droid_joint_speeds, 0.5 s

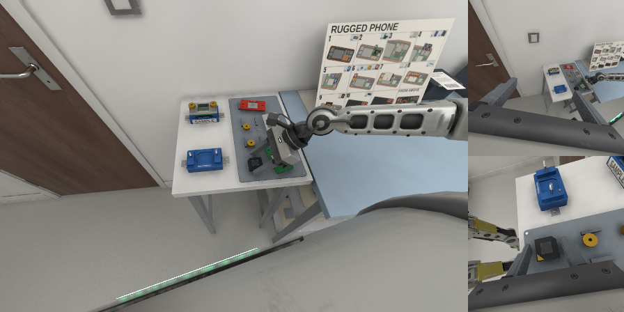R joints 55 72 -86 119 -85 36 -47, 350 -167 892, 13 64 -76, 98 -20 0, 58. L joints 39 110 32 118 -45 83 12, 259 258 1410, 71 -40 -58, -55 -83 -10, 110. Torso joints 469. Base. Head -17 56. Camera 108 -21 1329, 53 -17 -83, -30 -95 0

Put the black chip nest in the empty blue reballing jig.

[0.03, 0.02, 0.02, 0.04, 0.00, 0.04, 0.04, 0.70, 0.00, 0.00, 0.00, 0.00, 0.00, 0.00, 0.00, 0.00, 0.000, 0.000, 0.000, 0.000, 0.00, 0.00]
